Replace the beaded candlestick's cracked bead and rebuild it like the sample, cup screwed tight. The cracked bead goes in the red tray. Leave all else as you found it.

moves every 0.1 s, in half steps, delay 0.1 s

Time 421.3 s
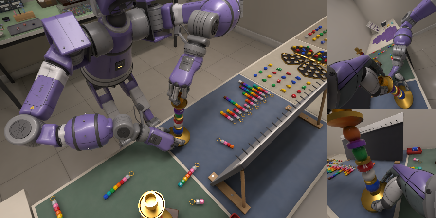C547 R506658361547570553576499435041t518508624i517584625m506543573r490541564e391618340 L509607365500600500552500585025t516474624i523434625m506434626r490460566e561571447

Lt500501500i500506500m500500499
L502502501500506500500t500493499i500503499m500504498
L502502501500516500500t502479494i499509497m500510496r500499498
L503500500500524500500t502474491i498511495m500513495r500500497
L503500500500530500500m500513495
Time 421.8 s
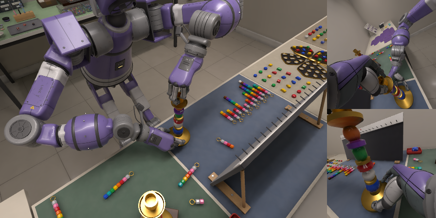C547 R506658361547570553576499435041t518508624i517584625m506543573r490541564e391618340 L509607365500600499560501580020t516472624i524438625m506435625r490460565e561573446

L501500498500530500500t500476492i498512496m499515495r500500497
L501500498500530500500m499515494r500500497
L501500498500532500500t499473490i498514495m499516493
L501500498500532500500t500469487i497515494m500517492r500500497e493506480
L501500498501530498500t500466485i497517494m500518492
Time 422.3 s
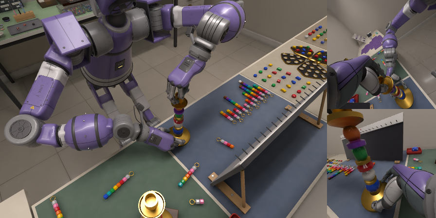C547 R506658361547570553576499434041t518508624i517584625m506543573r490541564e391618340 L509607365500600499580501560019t518471624i524438625m505436625r490460561e560576442

L501500498501530498500r500499497
L501500498500530500500t499466485
L501500498500532500500r500499498
L501500498500530500500
L501500498502522501500
